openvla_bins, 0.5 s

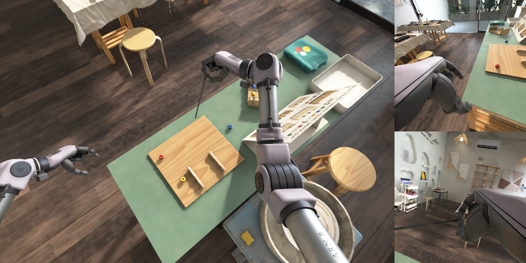R 28 -204 686, -66 28 69, -52 -84 -15, 0, tips 14 39 108, 21 50 109, 5 44 69, -11 40 61, -27 39 55. L -421 124 739, 46 48 75, -24 88 -42, 39, tips 15 -10 124, 24 -83 125, 5 -44 74, -11 -40 66, -27 -38 59. Base. Head 0 65. Camera 857, 0 -43 -90

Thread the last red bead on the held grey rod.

128 128 128 128 128 128 0 128 128 128 128 128 128 128 128 128 128 128 128 128 128 128 128 128 128 128 128 128 103 128 128 128 128 128 128 128 128 128 128 128 128 128 128 128 154 15 128 128 128
